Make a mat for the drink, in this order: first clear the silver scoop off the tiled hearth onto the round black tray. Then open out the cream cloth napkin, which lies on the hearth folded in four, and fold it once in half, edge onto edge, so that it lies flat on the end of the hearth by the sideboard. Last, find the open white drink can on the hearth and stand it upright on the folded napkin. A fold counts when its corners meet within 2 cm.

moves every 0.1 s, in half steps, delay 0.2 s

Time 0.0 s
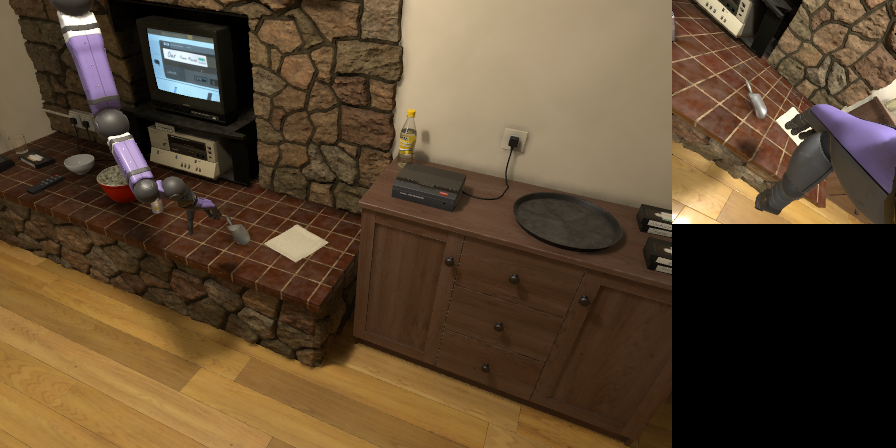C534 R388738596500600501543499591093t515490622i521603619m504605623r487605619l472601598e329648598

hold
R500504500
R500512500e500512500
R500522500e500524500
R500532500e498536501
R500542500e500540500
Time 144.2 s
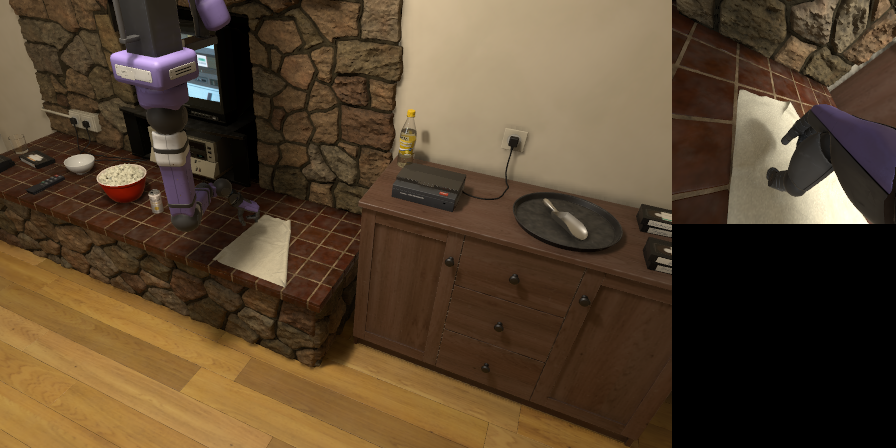C534 R416790675498600499586502551021t515520622i515575623m507537587r492532578l482532570e379726586

hold
hold
hold
hold
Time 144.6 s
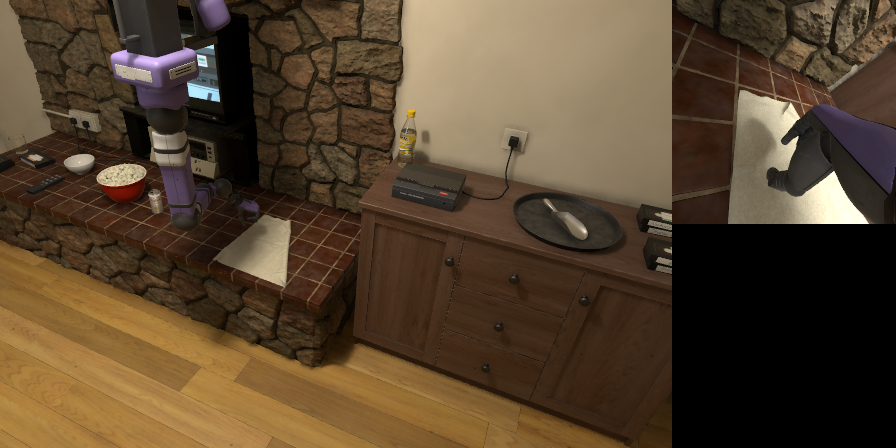C534 R415790676498600499586502551021t515520622i515575623m507537587r492532578l482532570e379726586

R499526498
R497552500
R498558497
R497548500
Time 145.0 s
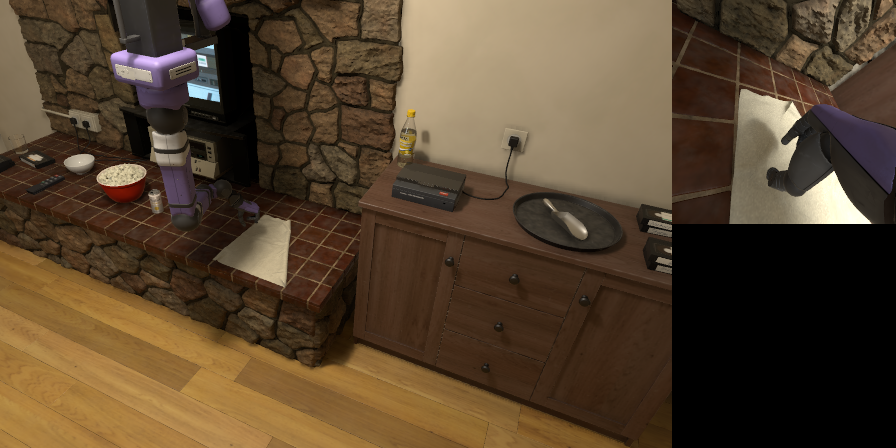C534 R415793676498600499586502551021t515520622i515575623m507537587r492532578l482532570e379726586

R498538501
R500530500
R500526500
R500522500
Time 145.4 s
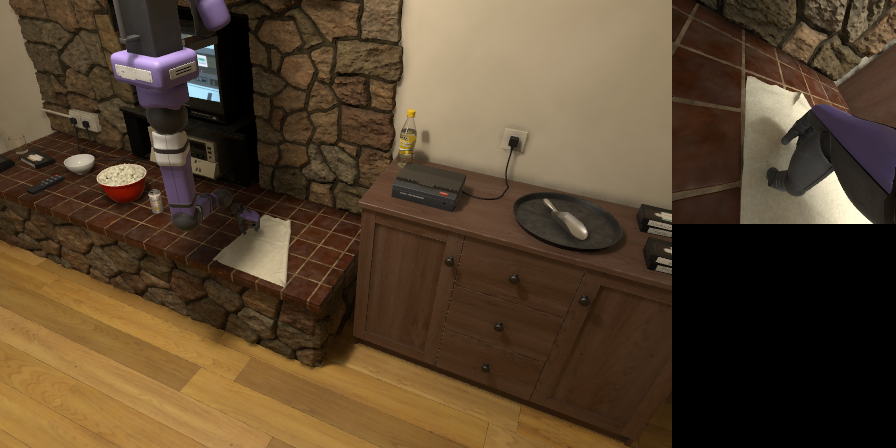C534 R415803676498600499586502551021t515520622i515575623m507537587r492532578l482532570e379726587

R500514500
hold
Rt500501499
Rt501508498i501493500m500499498r500499498l500500499
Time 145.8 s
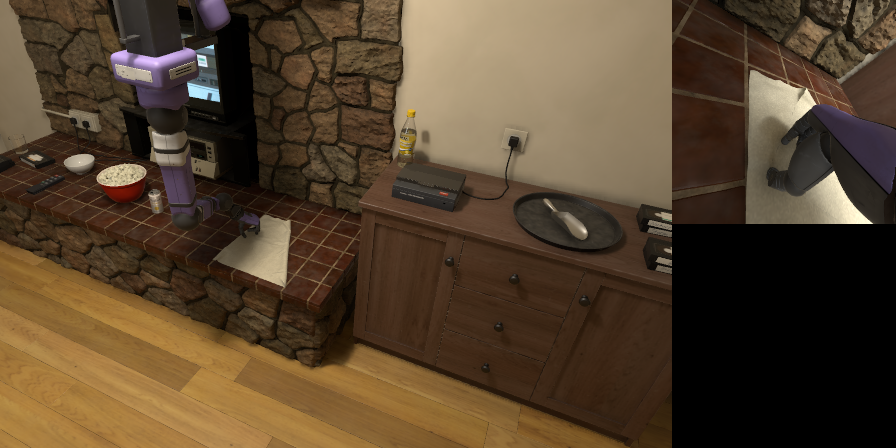C534 R415807676498600499586502551021t515520622i515575623m507537587r492532578l482532570e379726587

Rt501517496i502483498m500498496r500499496l501499497
Rt503530489i504468492m500498496l501499496
Rt505539481i507459482m500498496r500499496l502499496
Rt504531483i506467483m500498496r500499496l502500496
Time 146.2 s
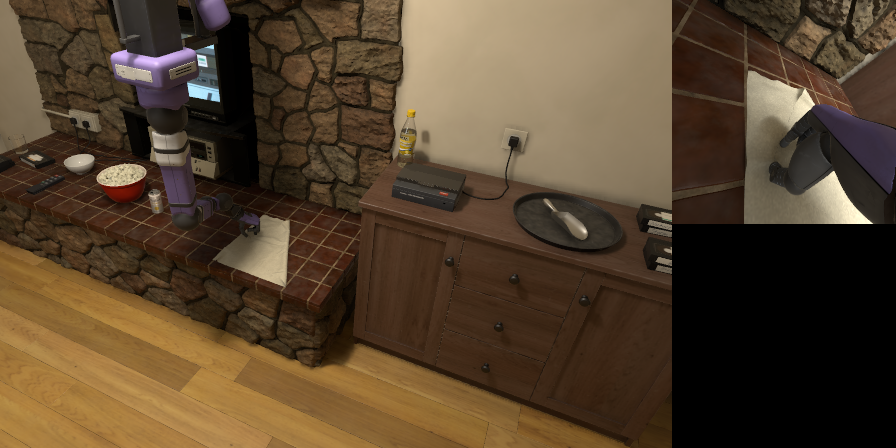C534 R415807676498600499586502551005t516530620i516565622m507535584r492531576l482531568e379726587

Rm500498496r500499496l502500496
Rt504526485m500499496r500499496l501500496
Rt504526485i506470484m500499496r500499496l501499496
Rt504527484i506468482m500499496r500499496l500499496
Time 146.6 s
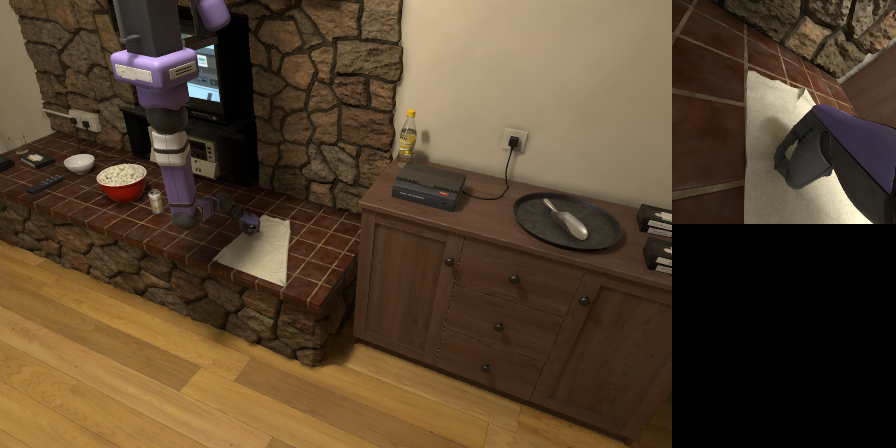C534 R415807676498600499586502551000t517542616i518554620m507533580r492530572l484531563e379726587

Rt504527484m500499496r500499496l500500497
R501498502t505532481i508463477m500499496r500499496
R508482501500500497500m500499496r500500496l500501499
R518462501m500500496r500500496l500501499
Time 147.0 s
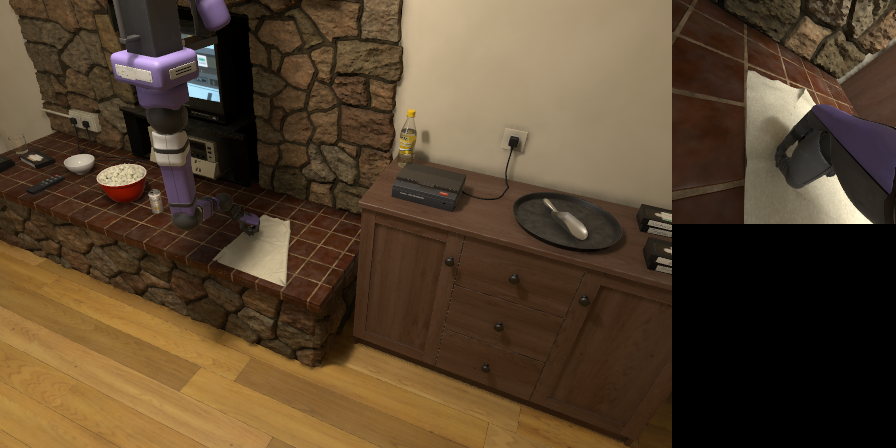C534 R415807676498600499586502551000t516543617i517555621m507532575r492529568l483530559e379726587

R526448501500500497500t506531481
R528444502502502496500i509460476m500501497r500500497
R524450502t506531480
R517462500i509459475
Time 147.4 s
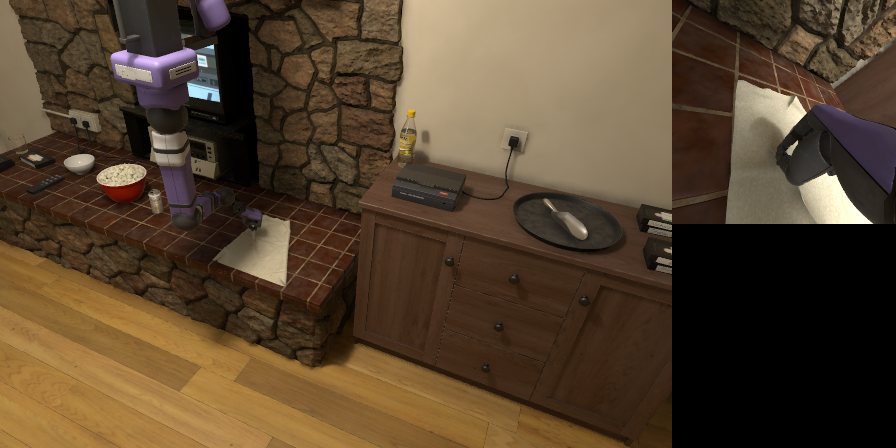C534 R419798676500600500586500551000t516546617i517557621m507532571r492529565l483531557e379726587

R510478500t506531479i509458474
hold
hold
hold
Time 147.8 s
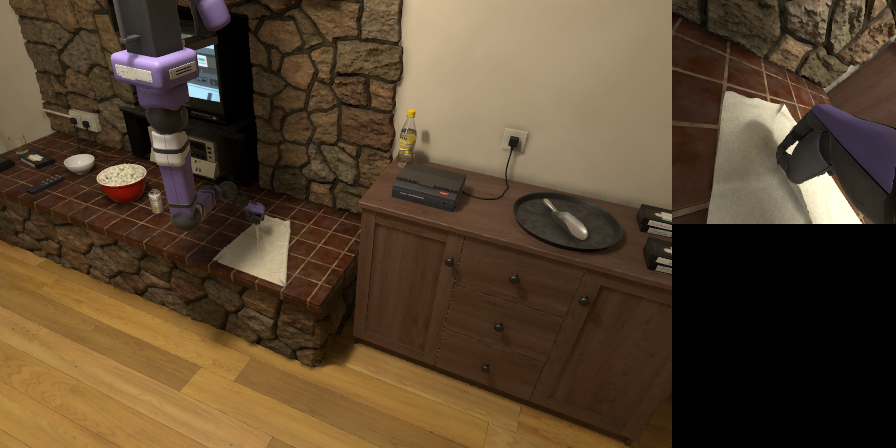C534 R422792676501600501587499550000t515547617i517558621m507533570r492529564l483531557e379726586

hold
hold
hold
hold
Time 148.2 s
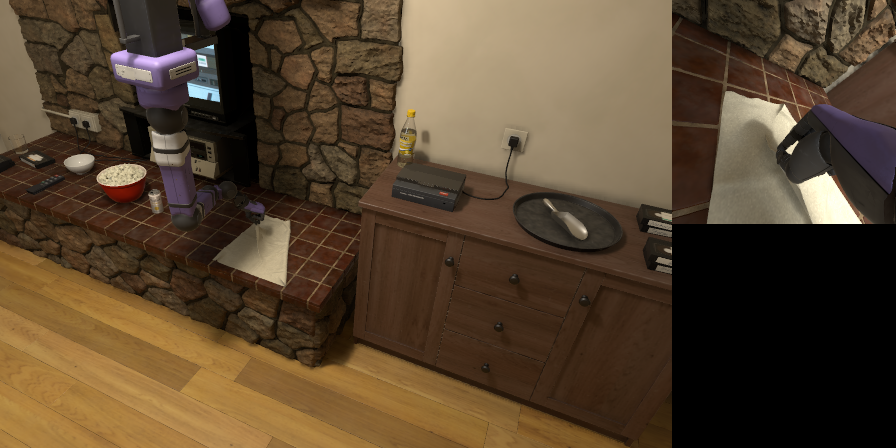C534 R422792676501600501587499550000t515547618i517558622m507533570r492529564l483531557e379726586

R524478500502498496500
R552454500504498492500
R574444500506500491500
R583450502507500490500
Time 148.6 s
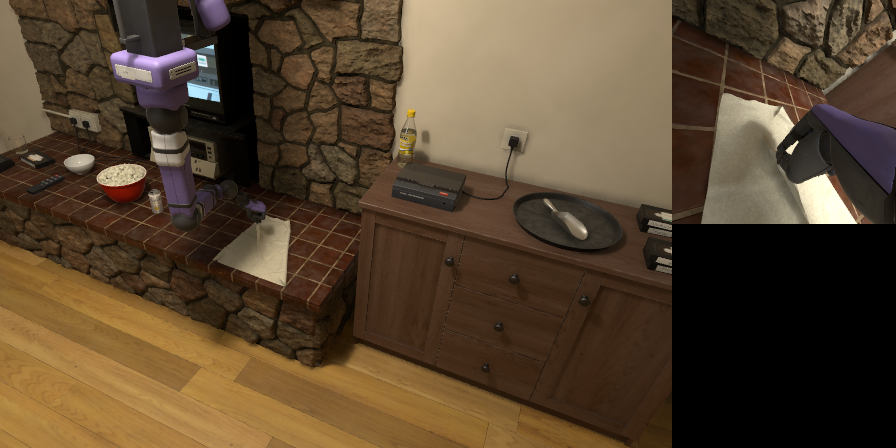C534 R425789676503600501586497551000t515547618i517558622m507533570r492529564l483531557e379726586

R590460501508500487500
R594470501507500485500
R598478503508502487500
R598488503508500487500
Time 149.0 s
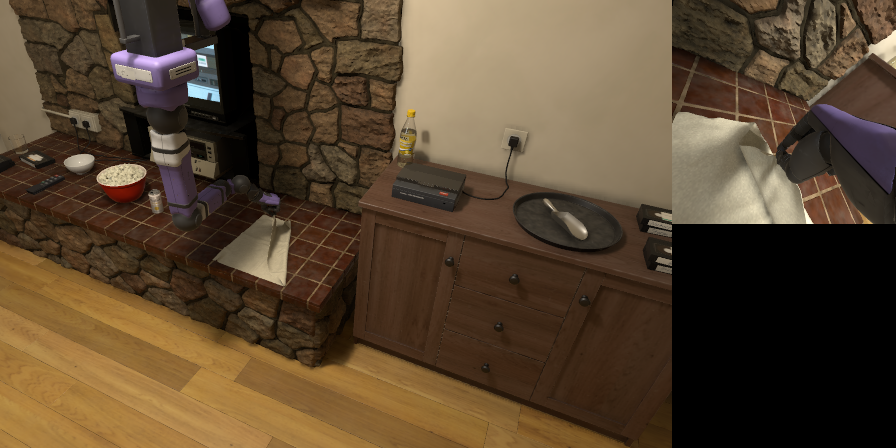C534 R443779677510599506585488551000t515547618i517558622m507533570r492529564l483531557e380726587

R597504501508500487500
R596516499509500486500
R596528502509500486500
R594534503508500487500
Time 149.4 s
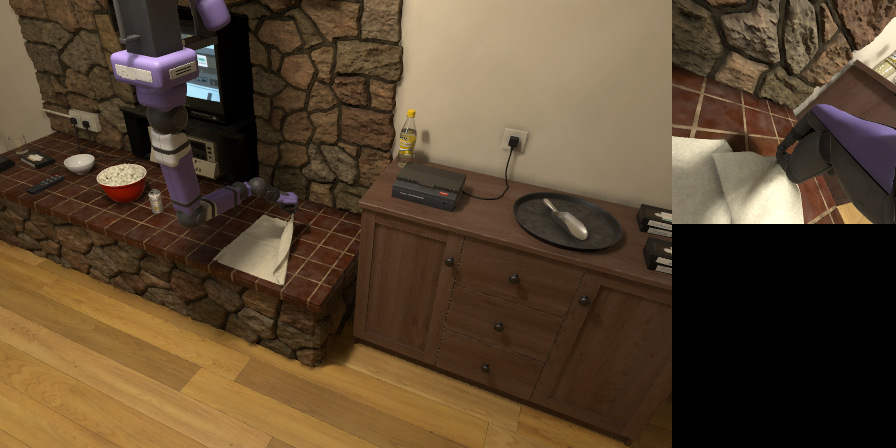C534 R463778677519598511584478549000t515547618i517558621m507533570r492529564l483531557e382726590

R593540502508500487500
R588542503508500487500
R573542501506500491500
R556540502503500493500
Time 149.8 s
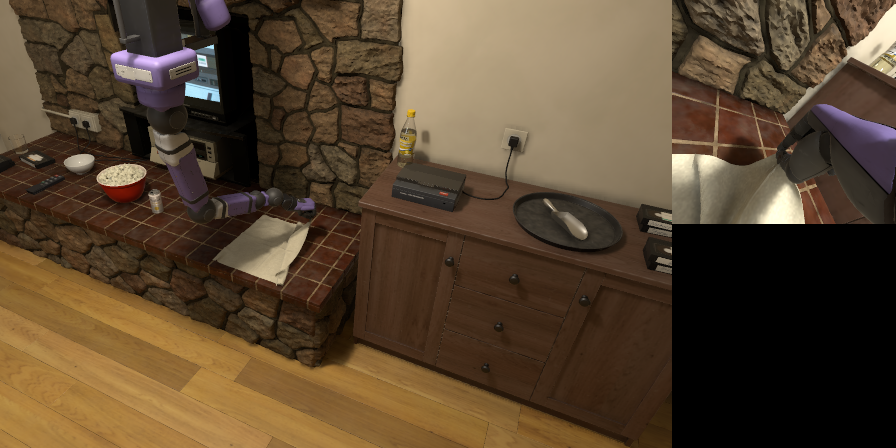C534 R483785678528595517581467548000t515547618i517558621m507533570r492529564l483531557e390725597

R543540501502500496500
R537544500
R533546501
R531546502
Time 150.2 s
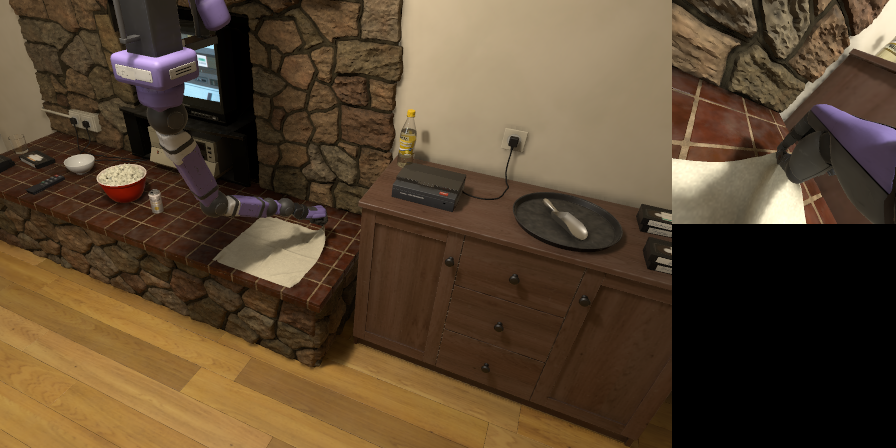C534 R495794678532593519580463547000t515547618i517558621m507533570r492529564l483531557e400722604

R527542503
R524536500
R514522499
R504510499499500498500
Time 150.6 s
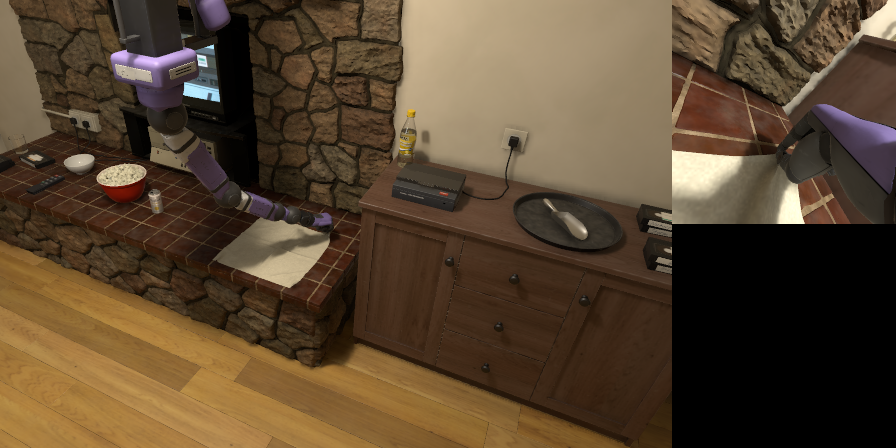C534 R501803679532593519580463547000t515547618i517558621m507533570r492529564l483531557e411717611

hold
R498500501500500500500
hold
Rt505527483i508462479m500500501r499500500l500500502
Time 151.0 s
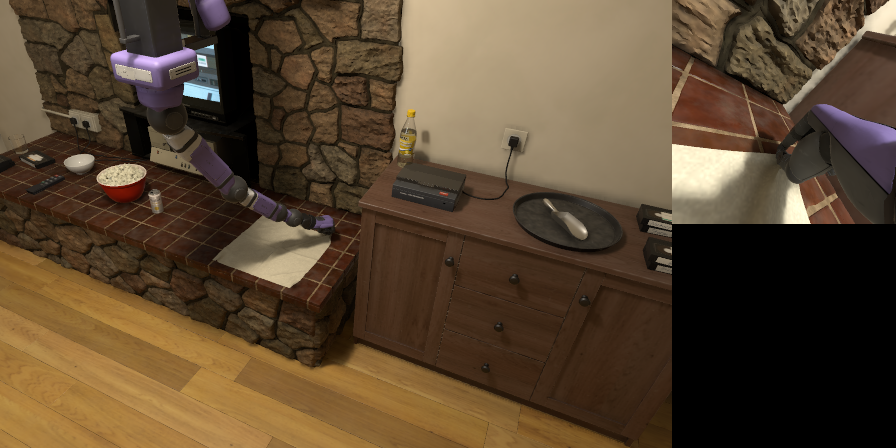C534 R502805679533593519580462547000t515547618i517558621m507533570r492529564l483531557e416713615

Rt502507496i503481493m500501507r499501504
Rt500483503i499507501m500502512r499501506l500500507
Rt500473504i499517501m500503514r499502512l500500508
Rt500470504i498521501
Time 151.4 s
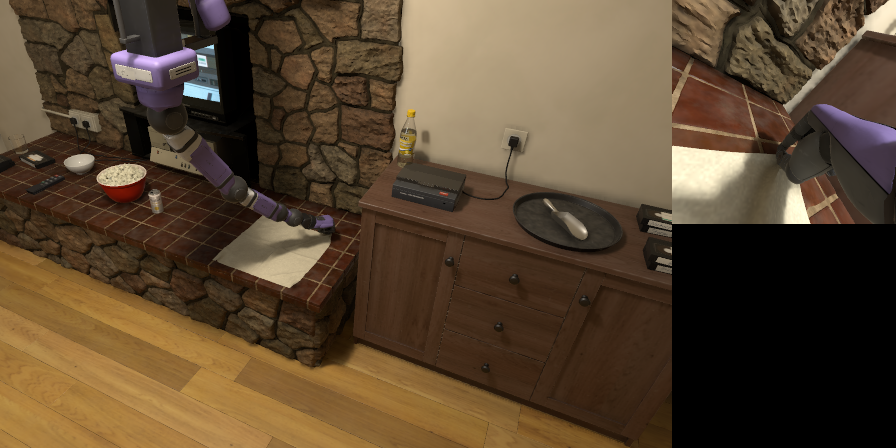C534 R502805679532593519580463547000t515546617i516558621m507533573r492529566l483531558e416713615

Rt500482502i499514501m500501503
Rt500494501m500501503r500501503l500501506
Ri500500501
Rt499499501i500499500
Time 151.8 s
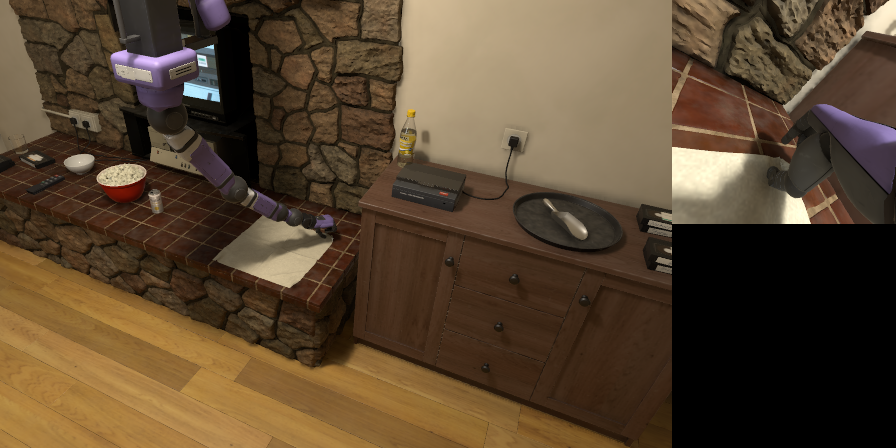C534 R503804679532593519580462547021t515520621i515576623m507536584r491531577l482531565e416713615

Rl500501502
R499502498
hold
Rt499497500
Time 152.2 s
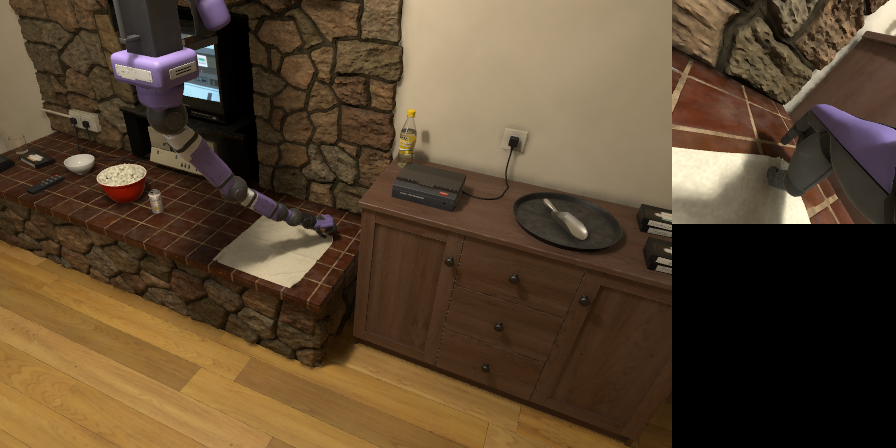C534 R502804679532593519580463547020t515521622i515575623m507536587r491531579l482532570e416713615

R499490498
R498468497
R494448495500498503500t500499500
R489444491494492512500t501501500
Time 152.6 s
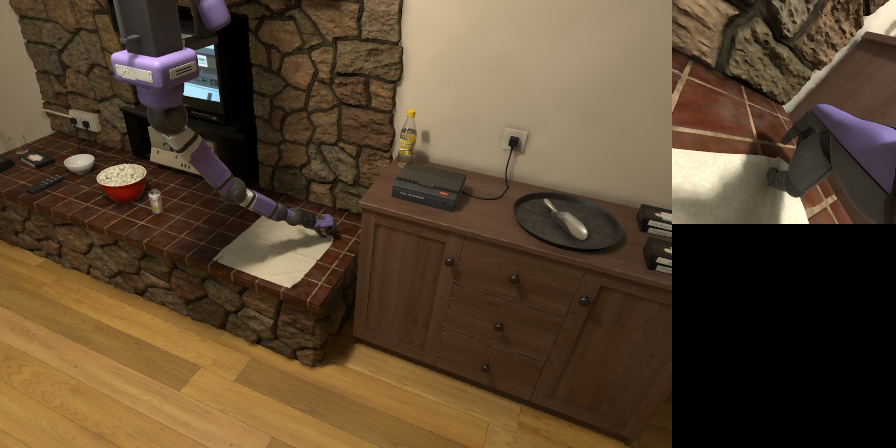C534 R502803679532593519580463547022t515519622i515575623m507536587r491531579l482532570e415714614

R486446488487486519500
R484452485484484522500
R484462485485486521500t500501500
R489478491492492513500
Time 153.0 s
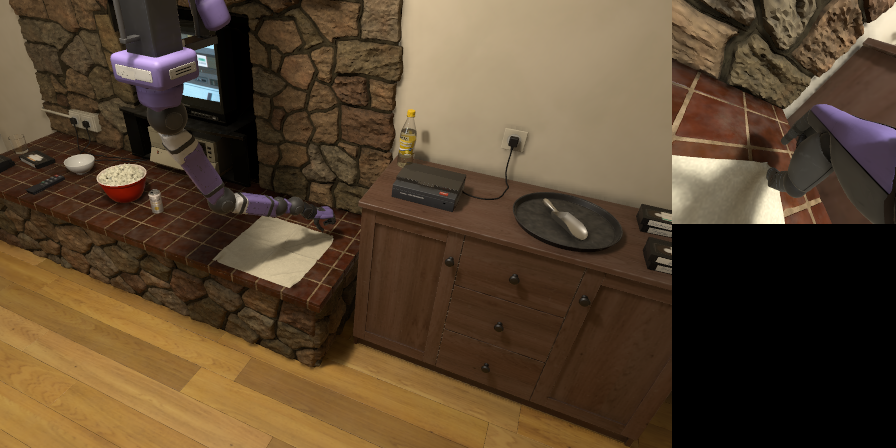C534 R499792677522596515580473554022t515519622i515575623m507536587r491531579l482532570e406720606

hold
hold
hold
R472500516498494501500
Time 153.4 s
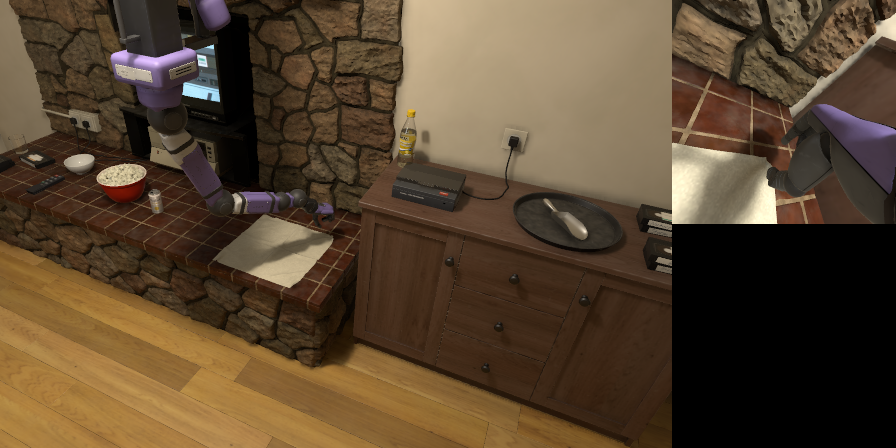C534 R497788675514598511578482559021t515520622i515575623m507536587r491531579l482532570e406721603

R439502532495488504500
R411504545494484505500
R403502551494482505500
R400502553494480505500
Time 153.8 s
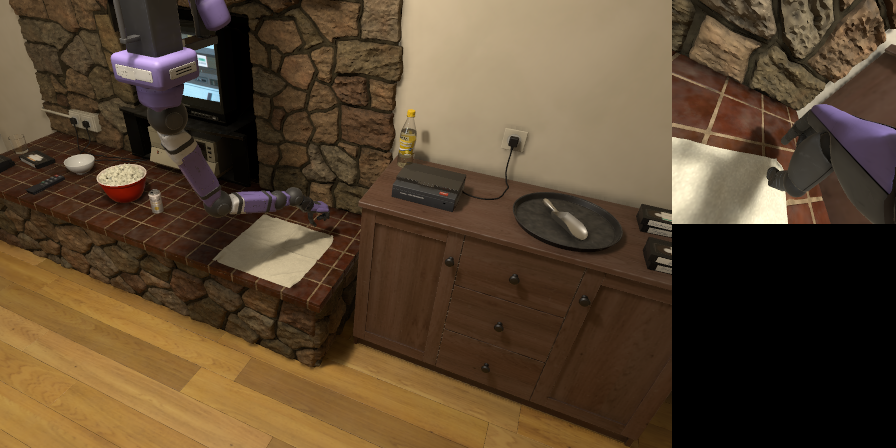C534 R489788679512599509575485564021t515520622i515575623m507536587r491531579l482532570e403722603

R400502553494480505500
R400502553495482506500
R400502553495482506500
R400502553495480506500
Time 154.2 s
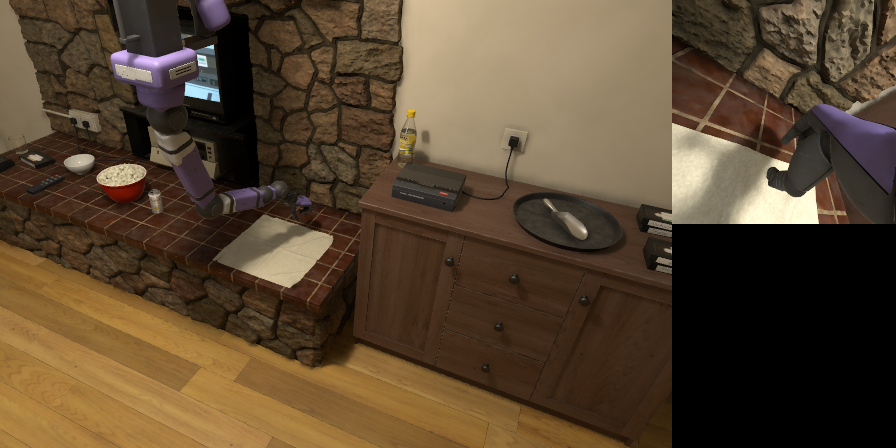C534 R468789690508600506566490574021t515520622i515575623m507536587r491531579l482532570e396723603

R397502552494480505500
R400502553494482505500
R400502553495482506500
R403500553495482506500
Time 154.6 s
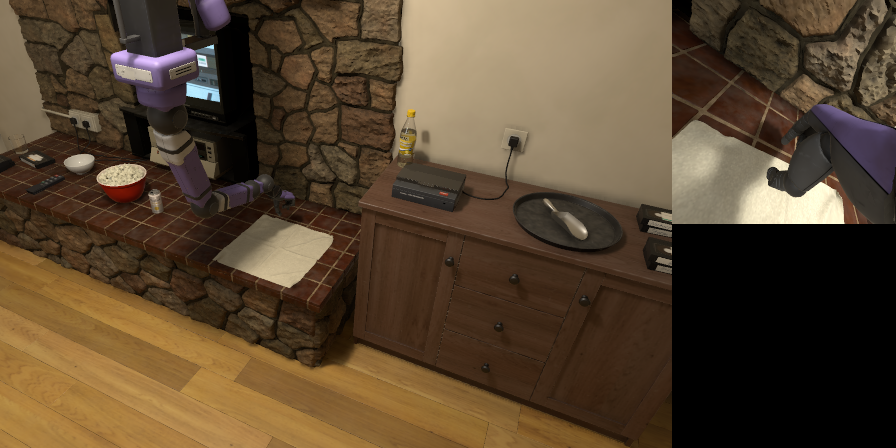C534 R447789700504600502556496583021t515520622i515575623m507536587r491531579l482532570e391724604

R405500549495482506500
R421502540495484504500
R444502528497488502500
R473500514
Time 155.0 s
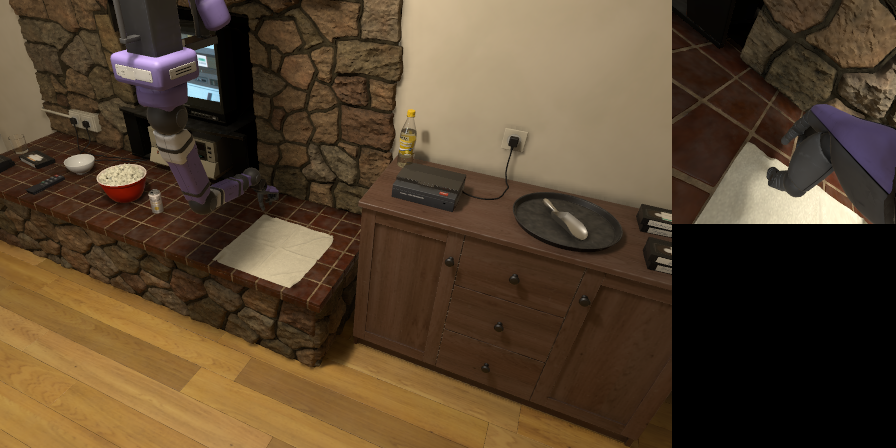C534 R427789711500600499545501589021t515520622i515575623m507536587r491531579l482532570e388723608

hold
hold
hold
R498528501500502500500
